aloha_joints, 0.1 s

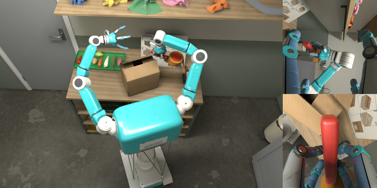R joints 126 63 -91 91 -65 101 -38, 457 -245 416, 15 -13 -98, -3 -99 13, 28, tips 0 -20 122, 20 0 121, 0 21 122, -21 0 122. L joints 102 40 -48 60 -41 60 5, 535 -12 580, 5 -98 -20, 72 -10 69, 126, tips 0 73 123, 73 0 123, 0 -72 123, -72 0 123. Torso joints 471. Base. Camera -582 231 1642, 51 -16 -84, -30 -95 0
[1.787, 0.698, -0.846, 1.041, -0.711, 1.047, 0.095, 1.00, 0.000, 0.073, 0.123, 0.073, 0.000, 0.123, 0.000, -0.072, 0.123, -0.072, 0.000, 0.123, 2.199, 1.106, -1.583, 1.582, -1.126, 1.758, -0.659, 0.22, 0.000, -0.020, 0.122, 0.020, 0.000, 0.121, 0.000, 0.021, 0.122, -0.021, 0.000, 0.122, 0.471, 0.000, 0.000, 0.000]

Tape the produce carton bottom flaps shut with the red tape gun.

[1.784, 0.707, -0.844, 1.059, -0.711, 1.040, 0.102, 1.00, 0.000, 0.073, 0.123, 0.072, 0.000, 0.124, 0.000, -0.072, 0.124, -0.072, 0.000, 0.123, 2.206, 1.097, -1.585, 1.580, -1.124, 1.771, -0.655, 0.10, 0.000, 0.007, 0.105, -0.018, 0.002, 0.094, -0.001, -0.021, 0.083, 0.020, 0.002, 0.081, 0.471, 0.007, 0.001, -0.013]
